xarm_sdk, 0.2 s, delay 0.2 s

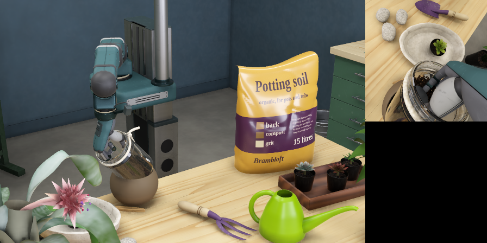R 348 619 1075, -61 1 -79, 79 -5 -61, 17, tips 15 24 124, 15 68 125, 7 44 65. Camera 1002 1984 1826, -50 -78 -39, -84 54 0
arm.set_servo_cartesian([348.2, 618.8, 1074.9, -142.3, 1.5, 87.5])
arm.set_gripper_position(148)
arm.move_thumb(15.1, 24.4, 124.4)
arm.move_index(15.3, 68.1, 125.3)
arm.move_middle(6.6, 44.0, 65.3)

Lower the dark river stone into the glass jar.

arm.set_servo_cartesian([348.2, 619.1, 1075.6, -142.4, 1.5, 87.5])
arm.set_gripper_position(205)
arm.move_thumb(15.2, 20.2, 124.5)
arm.move_index(15.3, 73.4, 125.2)
arm.move_middle(6.6, 44.0, 74.3)
